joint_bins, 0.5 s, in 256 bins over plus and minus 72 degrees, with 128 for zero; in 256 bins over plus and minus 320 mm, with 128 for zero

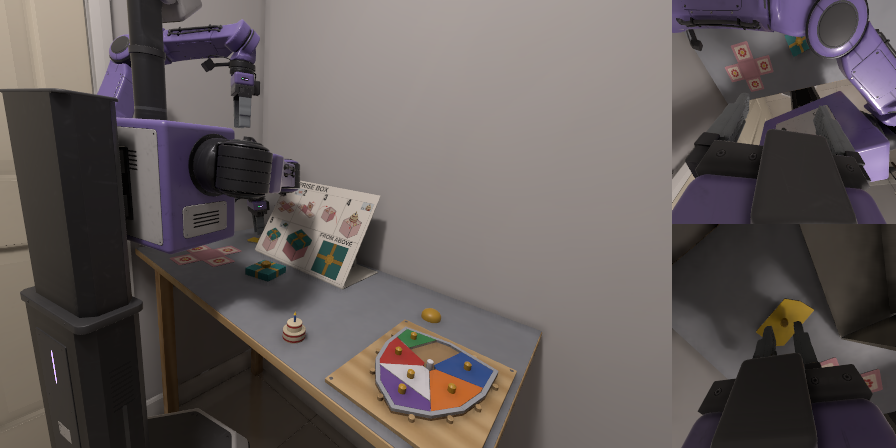R joints 83 -15 83 45 -68 -99 124, 546 122 51, 10 -6 -99, -52 -86 0, 28. L joints 154 15 79 95 10 -116 76, 295 -22 441, 0 0 -100, -61 -79 0, 94. Torso joints 687. Base. Camera -387 -677 399, 87 43 -24, 46 -88 8

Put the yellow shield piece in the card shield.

124 126 124 122 125 134 123 76 128 128 128 128 128 128 128 255 128 128 128 128
